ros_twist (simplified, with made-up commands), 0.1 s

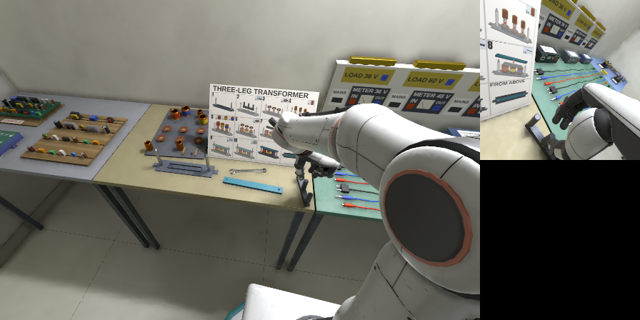R 561 44 106, 1 0 -100, 58 -81 1, 30, tips 21 41 176, 34 92 178, 9 92 178, -14 57 94, -30 56 85. Base. Camera 18 174 711, 67 15 -73, 22 -98 0

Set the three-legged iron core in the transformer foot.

twist: {linear: {x: -0.005, y: 0.000, z: -0.004}, angular: {x: 0.00, y: 0.00, z: 0.00}}
gripper: {position: 0.030}
thumb: {thumb_x: 0.000, thumb_y: 0.000, thumb_z: 0.000}
index: {index_x: 0.000, index_y: 0.000, index_z: 0.000}
middle: {middle_x: 0.000, middle_y: 0.000, middle_z: 0.000}
ring: {ring_x: 0.000, ring_y: 0.000, ring_z: 0.000}
little: {little_x: 0.000, little_y: 0.000, little_z: 0.000}
cmd_vel: {linear: {x: 0.000, y: 0.000}, angular: {z: 0.00}}
